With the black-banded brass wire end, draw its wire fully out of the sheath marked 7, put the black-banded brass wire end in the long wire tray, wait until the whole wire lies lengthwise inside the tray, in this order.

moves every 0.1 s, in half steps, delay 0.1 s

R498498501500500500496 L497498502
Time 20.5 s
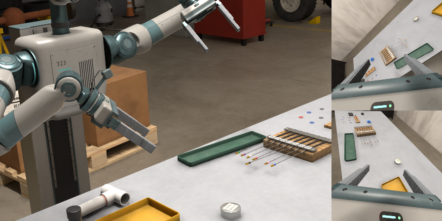C518 R482636596574566510516497401128e359635587 L546594724552565445415543469128e526580839

R504500507
R515504514499496503489
R536510526497494506500
R557516539497490511486
R577522553495486515500
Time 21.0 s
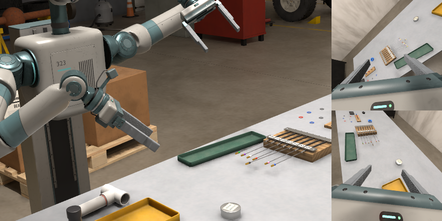C518 R485637598573568511518497402100e362635587 L546594724552565445415543469128e526580839

R593526564494484517486
R601530571492482518500 L498498501
R606530575493482520486
R606530575493480520500
R606532575493482520487
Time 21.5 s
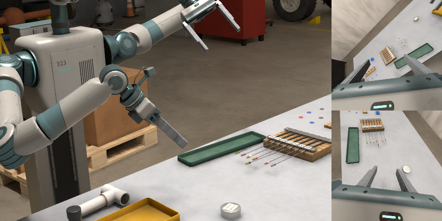C518 R505643611562577517530496405071e386631590 L546594724552565445415543469128e526580839

R606530575492482518500
R606530575492482518486
R605530573492480518500
R605530573492480518487
R602534573492482518500
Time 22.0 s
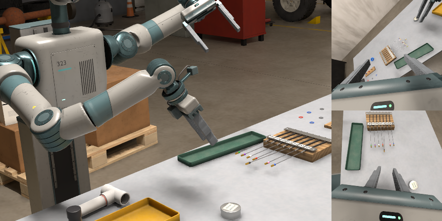C518 R527650626547586521543498410032e414625600 L546594724552565445415543469128e526579839

R598536570492484518492
R591546565493484516500
R581556557494486513500
R563570545494490510500
R543580531
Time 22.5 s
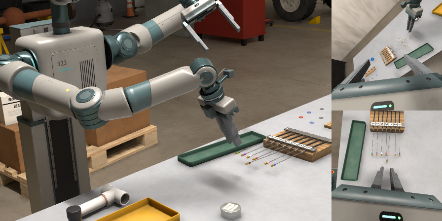C518 R547659639534592522554500416023e439617620 L546594724552565445415543469128e526579839

R523576517497496502500
R511562507498498501497
R502540503
R498520501
hold
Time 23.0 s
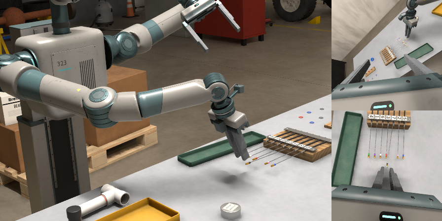C518 R551672642531593521556500417020e446620630 L546594724552565445415543469128e526579839

hold
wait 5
R496496500
R493496500
hold
hold
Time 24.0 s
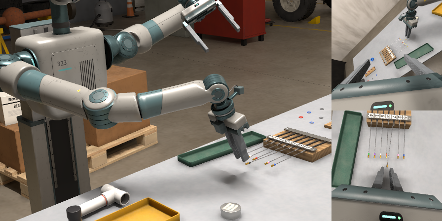C518 R551673642531593521556500417020e446620630 L546594724552565445415543469128e526579839

hold
hold
R504502507501500497500
R514508513
R522518518
R522526518
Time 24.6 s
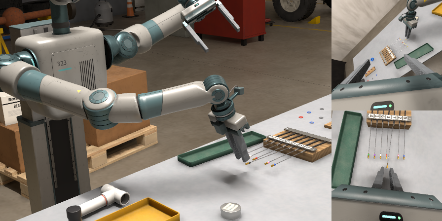C518 R552674643532592522556500417020e446621630 L546594724552565445415543469128e526579839

R518528515
R510526510
R506518506
hold
hold
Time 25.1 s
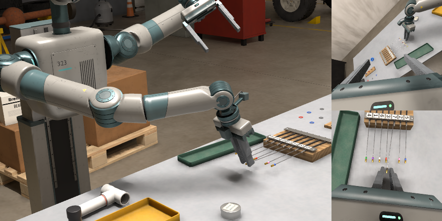C518 R556679645532592522556500417020e449622636 L546594724552565445415543469128e526579839

R497498502500500500480
hold
hold
hold
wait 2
R487498494
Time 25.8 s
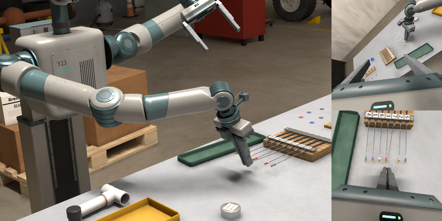C518 R556679645532592522556500417005e449622636 L546594724552565445415543469128e526579839

R476498486
R459498473
R440498461e454528441
R428498451e440534433
R421500447
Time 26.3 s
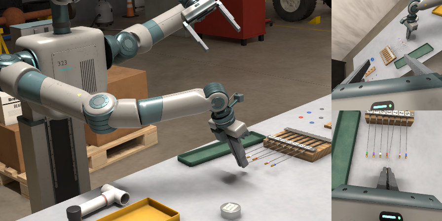C518 R551679642532592522556500417005e445625630 L547594724552565445415542469128e526579839

R417498444
R419498448
R424498452
R431498457
R443500466
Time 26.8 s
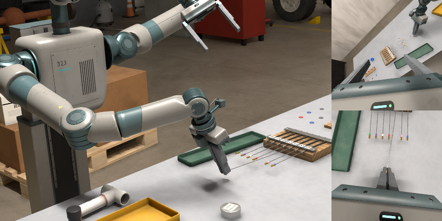C518 R535679631532592521556500417005e431630615 L546594724552565445415543469128e526579839

R457498474
R473498485
hold
hold
hold
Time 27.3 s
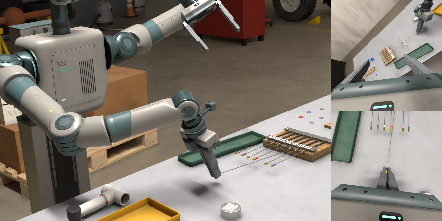C518 R529679627532592522556500417005e424632610 L546594724552565445415543469128e526580839

hold
hold
R497484499
R498468501
R496442505
R491424517
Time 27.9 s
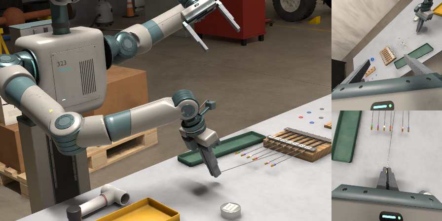C518 R529678627532592522556500417005e424631609 L546594724552565445415543469128e526579839

R480430549
R466448582
R456474608
R450490621e496526505
R448498627e504528511
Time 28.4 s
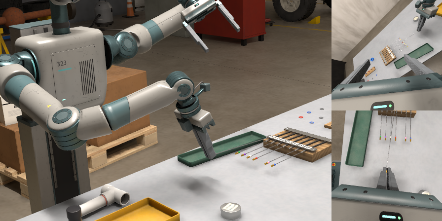C518 R525667637532592521556499417005e423627607 L546594724552565445415543469128e526579839

R449502628e510530517
R451506627501498502500
R452514620
R460532599
R469548574
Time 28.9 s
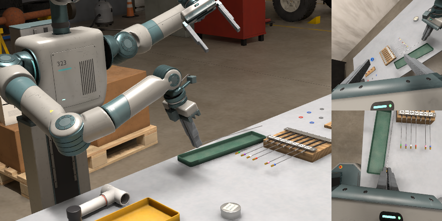C518 R516668662532593521556499417005e424633610 L546594724552565445415543469128e526579839

R481554543
R490546522
R495528507
hold
R497504499
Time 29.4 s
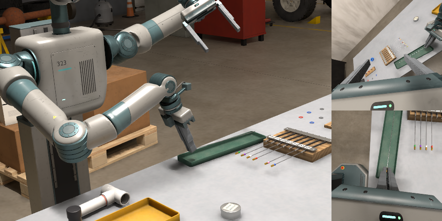C518 R513677672531593522557500418005e424639613 L546594724552565445415543469128e526579839

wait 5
R498498501
hold
hold
R498506501
R497514502
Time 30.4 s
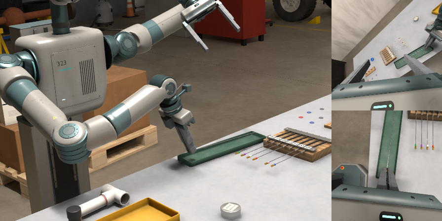C518 R513677672531593522557500418005e424640613 L546594724552565445415543469128e526579839

R497524502498500501500
R495530503
R495530503
R495526503498500501500
hold
